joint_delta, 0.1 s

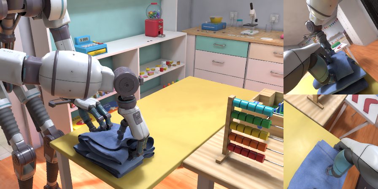R joints 102 23 -94 72 -103 75 -126, 785 -36 82, -55 2 -84, 84 -4 -55, 46, tips 21 27 153, 30 93 154, 6 94 154. L joints 28 12 -40 117 -38 -56 48, 646 -34 83, 58 -3 -82, -82 4 -58, 49, tips 21 -22 153, 29 -93 154, 6 -90 154. Torso joints 458. Base. Camera 1373 -677 635, -58 72 -39, 79 62 -2

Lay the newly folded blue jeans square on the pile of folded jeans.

R500500500502501501501512t500493500i500507500m499507500 L501500500501501499499512t501508500i501495500m500494500 B500500500
